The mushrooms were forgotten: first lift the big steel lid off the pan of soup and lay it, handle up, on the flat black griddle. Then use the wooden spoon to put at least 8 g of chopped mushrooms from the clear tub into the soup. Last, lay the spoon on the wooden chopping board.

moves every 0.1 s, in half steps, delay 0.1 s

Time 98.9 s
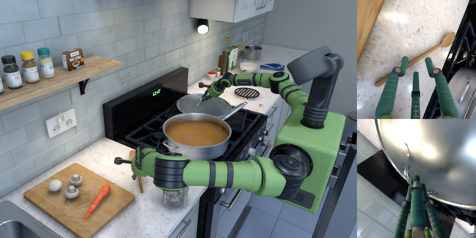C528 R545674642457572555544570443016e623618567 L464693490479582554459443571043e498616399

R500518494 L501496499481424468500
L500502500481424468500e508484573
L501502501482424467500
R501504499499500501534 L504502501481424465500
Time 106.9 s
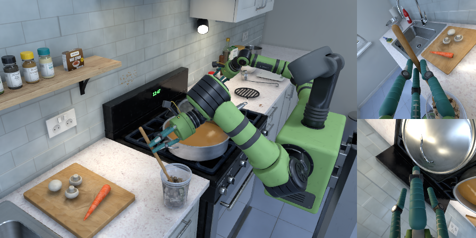C528 R558637624457572555544569443060e646608565 L483632448419540457454500589019e520571414

L507544504503500494500
L507542504503500494500
L507542504503500494500
L506544503504500493500
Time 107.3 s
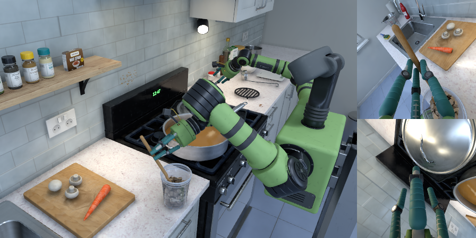C528 R559637624457572555544569443060e646608565 L484640449420543458453500588019e517575417

L499542499507500487500
L487540493512500478500
L478536488516500471500
L473530485517500467500
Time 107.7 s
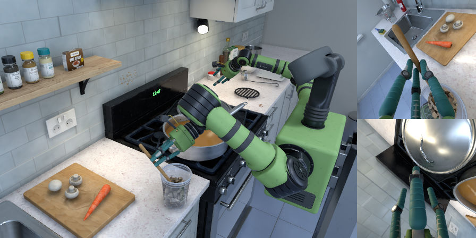C528 R558637624457572555544569443060e646608565 L483646449424551460453500588019e515578416

L473524485517500467500e485510431
L474516487516500468500e487512433
L476510488516502471500e485520431
L476506488516500471500e479532428
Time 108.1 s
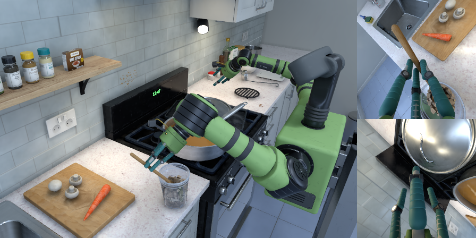C528 R558637624457572555544569443060e646608565 L479650446434567465453500588019e512580405

L471504487516500471500e482534431
L471504484516500471500
L467508483516500468500
L467512483519500465500
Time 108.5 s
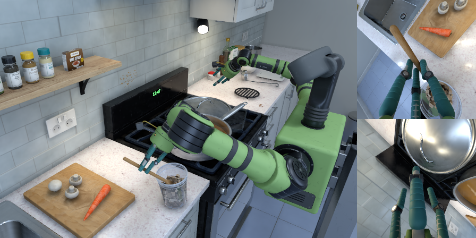C528 R558637624457572555544569443060e646608565 L474651444446579471453500588019e509585395

L467516483520500461500
L467518483523500461500
L470522483523500458500
L473522485523500458500
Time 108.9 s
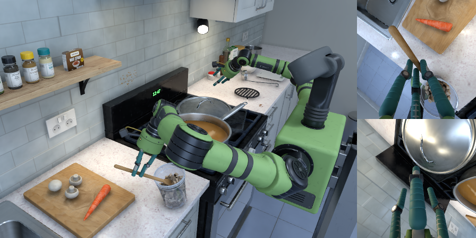C528 R558637624457572555544569443060e646608565 L469653441463591480453500588019e508590386

L476518488523500458500
L478512491523500461500
L483506492521500463500
L487504493520500464500
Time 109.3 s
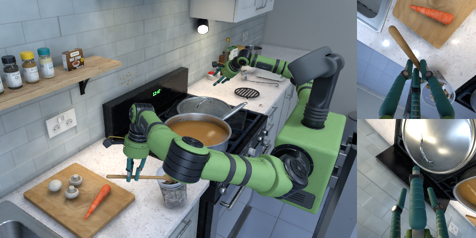C528 R558637624457572555544569443060e646608565 L465656439486599493453500588019e506596382

L491502495517500467500
L496504496515500470500
L499500499511500480500
hold
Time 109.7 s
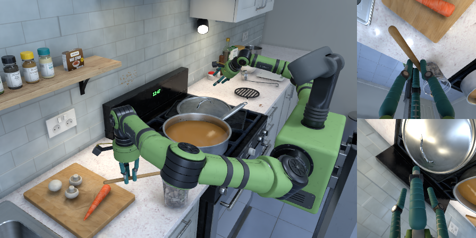C528 R558637624457572555544569443060e646608565 L464657438505600503453500588019e505600382

hold
hold
hold
hold
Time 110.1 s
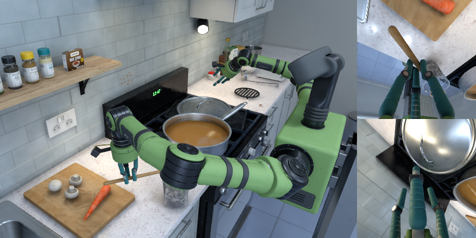C528 R558637624457572555544569443060e646608565 L464656438507600504453500588019e504600382

hold
hold
L506508503513500495500e502504486
L511518505524502492500
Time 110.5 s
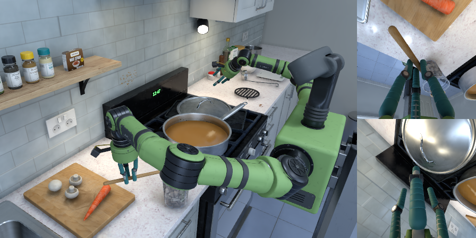C528 R558637624457572555544569443060e646608565 L464656438507600504453500588019e504600382

L516524507534502490500
L516526507531500491500
L511516505515500490500
L506508505494500486500
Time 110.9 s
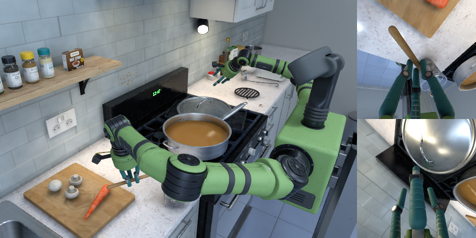C528 R558637623457572555544569443060e646608565 L466660439513597521453487588019e505605375

L500502506475502482500
L500500506465502481500
L499500504465502481500
L499498501470502485500
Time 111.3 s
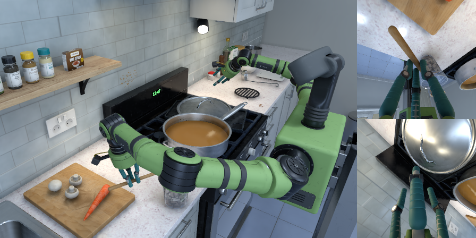C528 R558637624457572555544569443060e646608565 L466661440521597509454502589019e503604383

L500498500487500493500
L501500499503500503500
L503500497519498509500e508496453
L501498496523498511500
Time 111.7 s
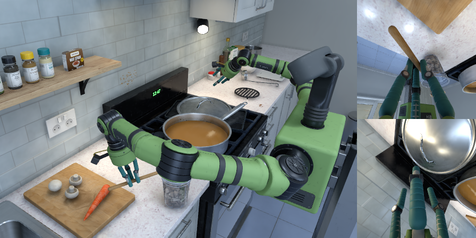C528 R558637624457572555544569443060e646608565 L466661440525597501454511588019e502603391

L500498497517498508500
L500500500510500504500
hold
hold
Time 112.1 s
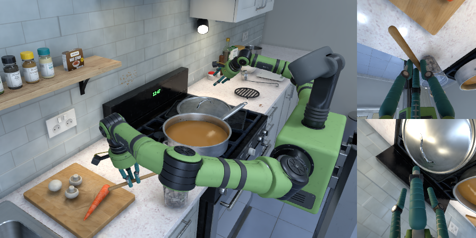C528 R558637624457572555544569443060e646608565 L466661440520597511454500589019e503603384

hold
hold
L503498506500498500500
L506494517500496500500
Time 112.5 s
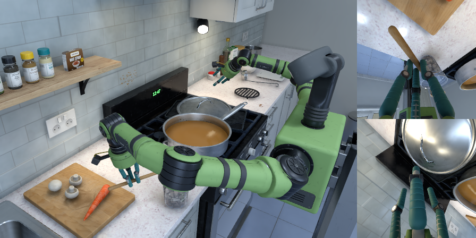C528 R558637624457572555544569443060e646608565 L466661440520597511454500589019e503603384

L511492532500494500500
L516488545500494500500
L520484557500492500500
L522484567500490500500
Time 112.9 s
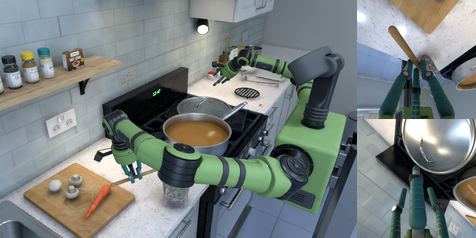C528 R558637624457572555544569443060e646608565 L468659445520597511451500587019e503602385

L525484576500488500500e497482547
L525486581500488500500e497484552
L527490583500486500500e499484554
L529492583501484499500e500486552
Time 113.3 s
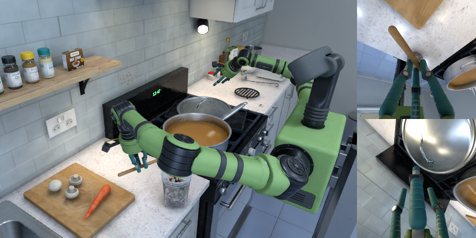C528 R558637624457572555544569443060e646608565 L472657457519597512446500584019e502600392

L531496581501484499500
L532498580503484500500
L531500581501484501500
L532502582500486500500
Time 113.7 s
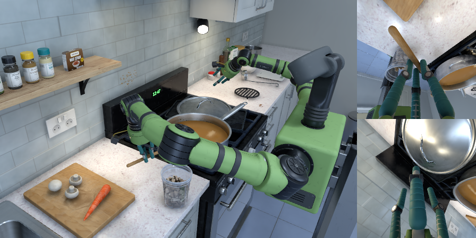C528 R558637624457572555544569443060e646608565 L477656470518597514438500579019e502598401

L532500585500486500500
L532500585500486500500e509494566
L532502585500484500500e512494566
L532502585501484501500e515494569
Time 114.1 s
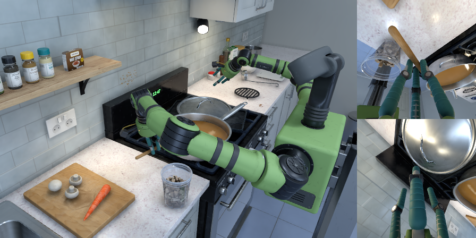C528 R558637624457572555544569443060e646608565 L482657484517597515432500573019e503598411

L532502585501486499500e516502570
L532502585503486500500e518502572
L532500582501486499500
L532500580500486500500
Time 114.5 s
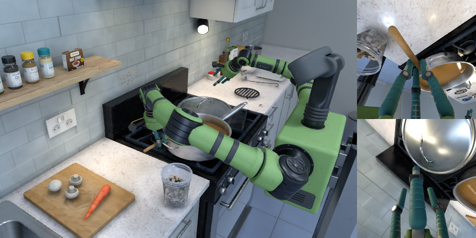C528 R558637624457572555544569443060e646608565 L488657499515597517425500566019e506598425

L528502570500488500500
L525502561501490501500
L517500546
L512500534503496503500
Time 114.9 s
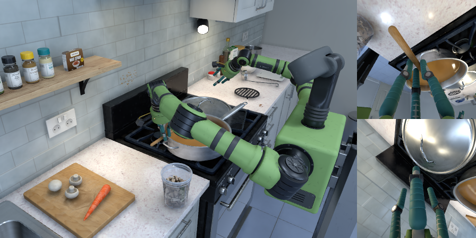C528 R558637624457572555544569443060e646608565 L492657510514597518421500562019e510599435

L501496523503502511500
L492494517506508525500
L482486516510514542500e509456484
L478482518514518555500e512444476
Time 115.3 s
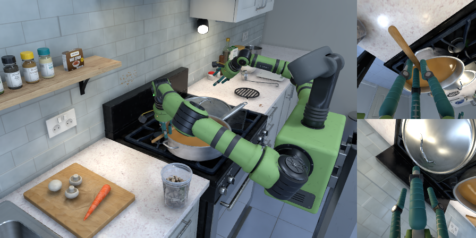C528 R558637624457572555544569443060e646608565 L492657513507598519423493563019e511599436

L479476519516522562500e518436473
L484476520516522565500
L491474519518524566500
L496472519516524565500
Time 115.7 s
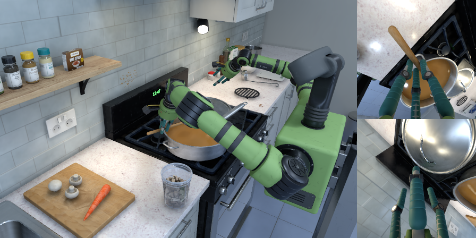C528 R558637624457572555544569443060e646608565 L488653516476593528438463569019e513589433

L505472515516524565500e521456487
L510472515516524565500e512472490
L517474514516524565500e513480495
L520474514518524566500e517482505
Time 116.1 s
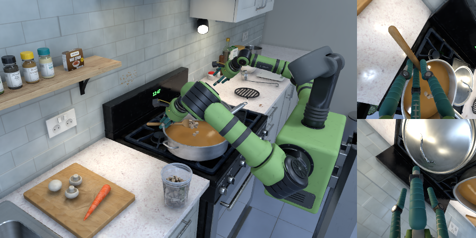C528 R558637624457572555544569443060e646608565 L489649519447573542470437571019e517581430

L526476511516524567500
L531478510516522565500
L533482509515520558500
L530486506513518545500e501512520
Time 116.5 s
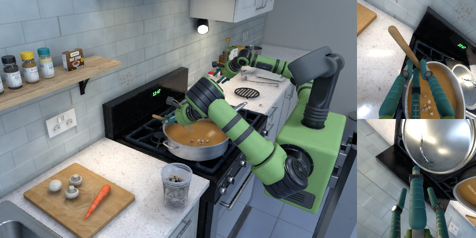C528 R558637624457572555544569443060e646608565 L493646520432550554500427568019e520579432

L519492504508512529500e495514511
hold
hold
hold
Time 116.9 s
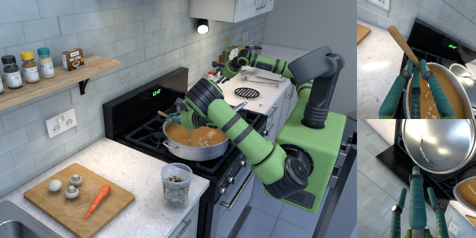C528 R558637624457572555544569443060e646608565 L496644521429536560517425564019e520580434

hold
hold
hold
hold
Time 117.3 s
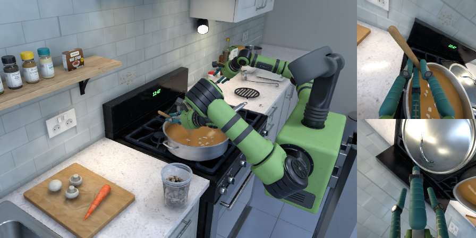C528 R558637624457572555544569443060e646608565 L496644521429536560517425564019e520581434

hold
hold
hold
hold
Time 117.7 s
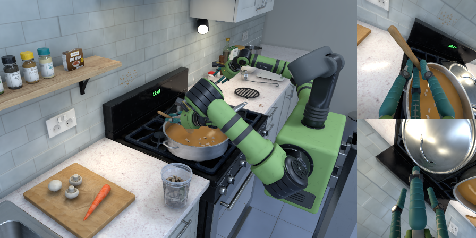C528 R558637624457572555544569443060e646608565 L496644521429536560517425564019e520581434

hold
hold
hold
hold
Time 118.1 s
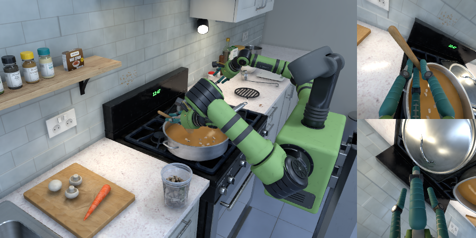C528 R558637624457572555544569443060e646608565 L496644521429536560517425564019e520581434

hold
hold
hold
L500480486494496497500
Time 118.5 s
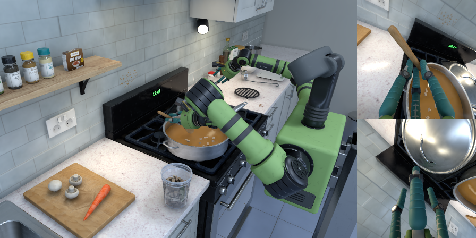C528 R558637624457572555544569443060e646608565 L496644521429536560517425564019e520581434

L499456469487490496500
L495418446477482492500
L494394428469476490500
L490382417463472487500
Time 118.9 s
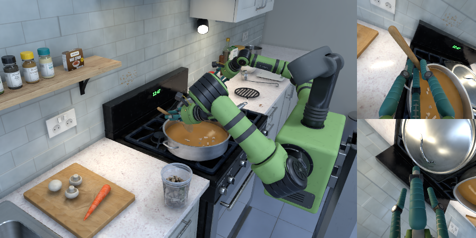C528 R558638624457572555544569443060e646608565 L495637516426542553511430571019e522575431

L490384408461470486500
L484404400461472486500
L480428393463472487500e508476436
L472454386464474488500e492492441
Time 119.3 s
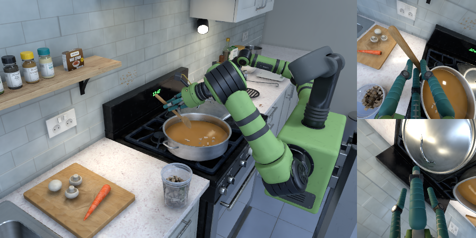C528 R559637624457572555544569443060e646608565 L494619501423556531494446584019e530563419

L468472379466474490500e488498445
L464484378466474490500e483506445
L464488378467474488500e477512448
L464490381467476488500
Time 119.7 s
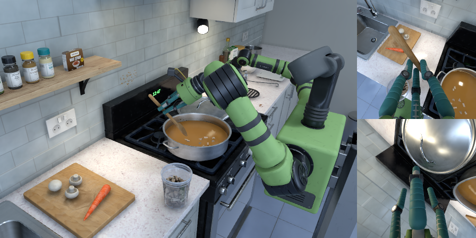C528 R558637624457572555544569443060e646608565 L489614482424564509480464591019e529562410

L462492382467476488500
L462494382466476490500
L461496384467474491500
L460502388466474490500e495504473
